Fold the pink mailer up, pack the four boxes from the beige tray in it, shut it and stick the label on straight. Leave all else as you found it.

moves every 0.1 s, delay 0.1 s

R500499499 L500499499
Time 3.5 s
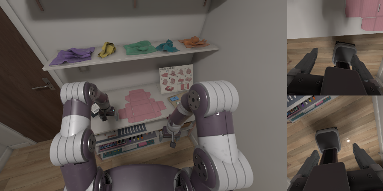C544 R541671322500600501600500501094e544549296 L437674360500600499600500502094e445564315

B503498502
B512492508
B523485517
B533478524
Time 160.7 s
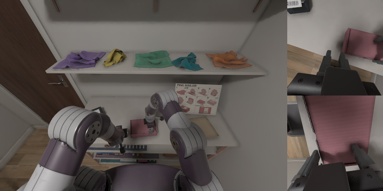C544 R512699359499600502484498599092e525582325 L463672336491583555599500516024e461559282

hold
R501507497497500499500
hold
hold
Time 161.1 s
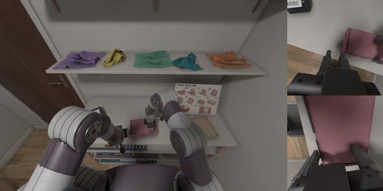C544 R512699359500600503484497599092e525582326 L463672337491583555599500516024e461559283

R502499497 L500499500500500500508
R503490497
R506480500
R513473501
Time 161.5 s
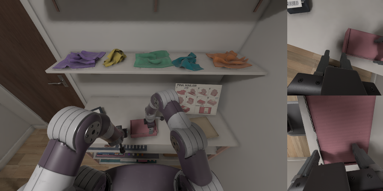C544 R513696358500600501484499599092e526578323 L463672336491583555599500516032e461559281

R527472504 L501499498
R538476507
R541481508
R538483508
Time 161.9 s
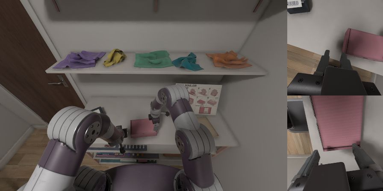C544 R524686361500600500484500599092e534572322 L463672336491583555599500515032e461559282

R531487506
R522490504
R512494502
hold
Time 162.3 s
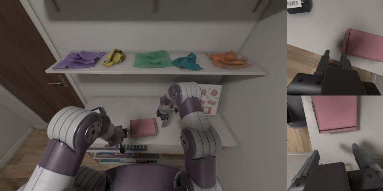C544 R538680364500600500484500599092e542568321 L463672336491583555599500516032e461559282

hold
hold
L499500499500499500500
L495504497497496500500
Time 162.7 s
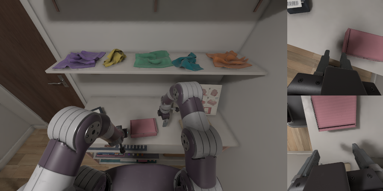C544 R538680364500600500484500599092e543568321 L463672336491583555599500516032e461559282

L489511493493492498500
L485519489488488496500e496506513
L483525484484483493500e494509518
Re500501501 L486528482482478489500e491512522
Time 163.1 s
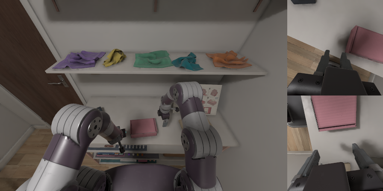C544 R538680364500600500484500599092e542568321 L458677334488589545596499527032e460560286

L493530483482475483500e486515526
Re500501501 L502529491485473476500e481519527
Re500500502 L508524504490471471500e475522526
Re500500503 L508517524499469468500e471524524
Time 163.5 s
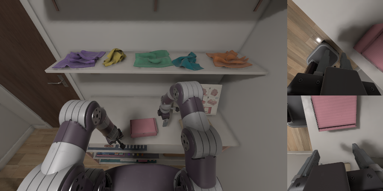C544 R538680364500600500484500599092e542567321 L455690327501599517578488562032e454566296

Re500500503 L500509542508468469500e466526520
Re500500502 L483502558517467472500e463528515
Re500500502 L462496565524466478500e462530509
Re500500502 L442491561527466485500e463529503
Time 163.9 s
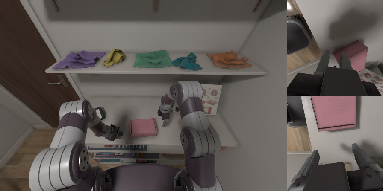C544 R538680364500600500484500599092e542567322 L455696345534587535527455585032e440578306

Re500499501 L427488550528467493500e467527498
Re499500501 L421488535526469499500e471525496
Re500500501 L425488520521472503500e477522495
L437490509516477505500e484517495
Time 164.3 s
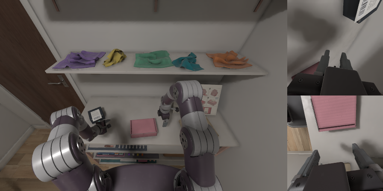C544 R538680364500600500484500599092e543567322 L421692368513557581479422559032e423593305

Re500502500 L456492502511484505500e490512497
L477495500506491504500
L493498499
L501499499
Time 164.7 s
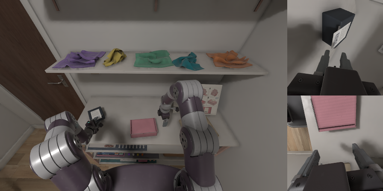C544 R538680364500600500484500599092e543567322 L405689370493546589473413542032e419596304

hold
hold
hold
hold
hold
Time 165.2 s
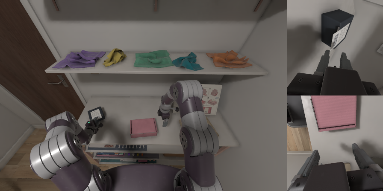C544 R538680364500600500484500599092e543567322 L405689370492546589473413542032e420595304

L502498499
hold
L501499499
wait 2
L498503503500501500500
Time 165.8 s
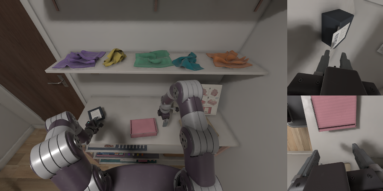C544 R538680364500600500484500599092e543567322 L405689370492546589473413542032e420595304

L494508509
L491509513500501500500
L491509514
L493508512500501501500
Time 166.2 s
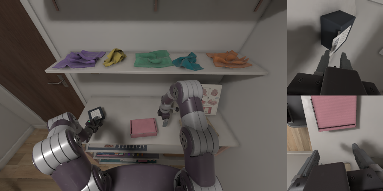C544 R538680364500600500484500599092e543567322 L401693375494546589474414543032e418600307

L496505508
L498502504500500500500
hold
hold
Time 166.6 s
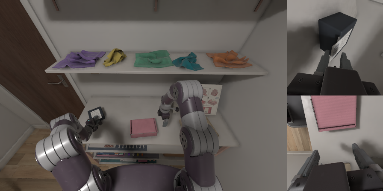C544 R538680364500600500484500599092e543567322 L400695378494546589474413543032e417603308

hold
hold
L500499499500500500468
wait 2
L498497503
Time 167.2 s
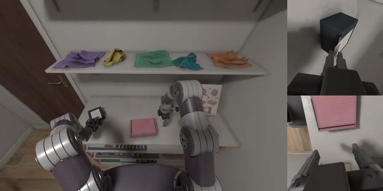C544 R538680364500600500484500599092e542567322 L400694378495545589475413542001e416602308

hold
hold
hold
hold
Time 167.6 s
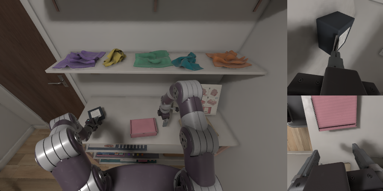C544 R538680364500600500484500599092e542567323 L400693378494544589475413542000e416603308

L499502502
L498498503
L497492506
L495486509
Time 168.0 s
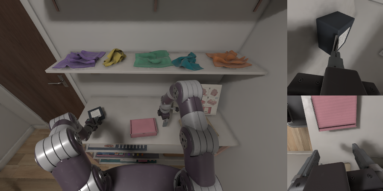C544 R538680364500600500484500599092e542567322 L400693378494546589474413543000e417601308

L495482509
L494478508
L494475510
L494476510
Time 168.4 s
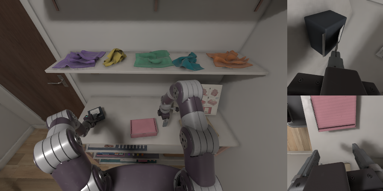C544 R538680364500600500484500599092e543567322 L397686382494546589474413543000e417596308

L495475509
L497475506
L502472498
L506472491
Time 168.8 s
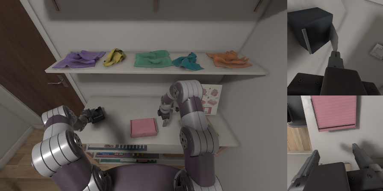C544 R538680364500600500484500599092e543567322 L395676386494546589474414543000e418588307

L505482492
L502494497
hold
hold
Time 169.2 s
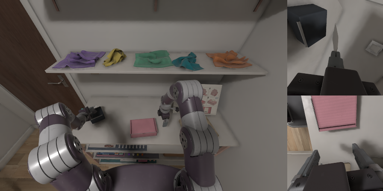C544 R538680364500600500484500599092e543567322 L396668384494546589474414543000e420582304

hold
hold
L501498498
hold
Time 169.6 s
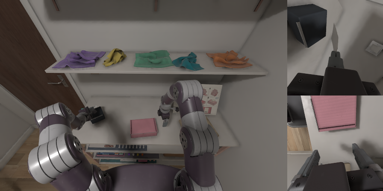C544 R538680364500600500484500599092e543567322 L396668384494546589474414543000e420582304

hold
B499500501
B491498509
B477495521
